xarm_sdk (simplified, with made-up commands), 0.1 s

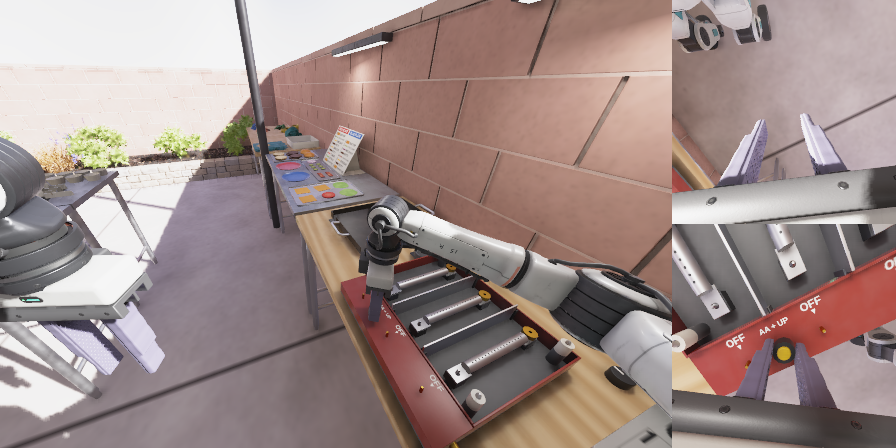R 508 -108 924, 0 0 -100, -96 26 1, 29. L 330 269 1065, 0 0 -100, 0 100 0, 47. Base. Camera 160 -3 1382, 85 -3 -52, -3 -100 0
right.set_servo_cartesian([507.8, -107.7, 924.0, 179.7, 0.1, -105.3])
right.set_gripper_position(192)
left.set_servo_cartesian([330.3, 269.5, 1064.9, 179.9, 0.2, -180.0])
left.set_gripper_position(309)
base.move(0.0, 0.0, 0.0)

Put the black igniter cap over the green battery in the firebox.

right.set_servo_cartesian([507.8, -106.7, 924.0, 179.7, 0.1, -107.6])
right.set_gripper_position(151)
left.set_servo_cartesian([330.6, 269.5, 1064.7, 179.8, 0.3, -180.0])
base.move(0.2, 0.1, 0.0)
